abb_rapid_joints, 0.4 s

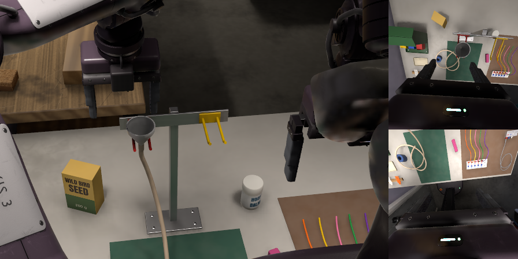R joints 143 32 -103 118 -84 46 173, 363 -98 449, 0 0 -100, 0 -100 0, 110. L joints 134 22 -130 83 -71 36 146, 578 171 396, 12 1 -99, 2 -100 -1, 84. Torso joints 861. Camera -122 167 960, 74 -12 -66, -13 -99 3
T_ROB_R: MoveAbsJ [142.9,32.2,-103.4,118.0,-83.8,46.3,173.0], vmax, fine, tool0;
T_ROB_R: g_MoveTo 110.0;
T_ROB_L: MoveAbsJ [134.1,21.8,-129.9,82.8,-70.8,36.1,145.9], vmax, fine, tool0;
T_ROB_L: g_MoveTo 84.0;
Set_torso [861.1];

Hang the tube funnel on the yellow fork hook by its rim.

T_ROB_R: MoveAbsJ [143.0,32.2,-103.3,118.1,-83.8,46.4,173.1], vmax, fine, tool0;
T_ROB_L: MoveAbsJ [132.5,20.1,-128.0,81.8,-69.2,33.1,149.1], vmax, fine, tool0;
